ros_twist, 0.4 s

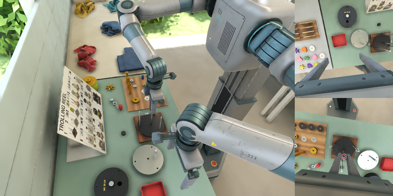R 449 101 165, 0 0 -100, 0 100 0, 23. L 452 431 266, 0 0 -100, 0 -100 0, 128. Base. Camera 626 639 874, -18 -65 -74, -97 23 3

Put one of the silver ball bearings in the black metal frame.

right_twist: {linear: {x: -0.001, y: -0.001, z: -0.017}, angular: {x: 0.00, y: 0.00, z: 0.00}}
right_gripper: {position: 0.001}
left_twist: {linear: {x: 0.000, y: 0.000, z: 0.000}, angular: {x: 0.00, y: 0.00, z: 0.00}}
left_gripper: {position: 0.128}
cmd_vel: {linear: {x: 0.000, y: 0.000}, angular: {z: 0.000}}
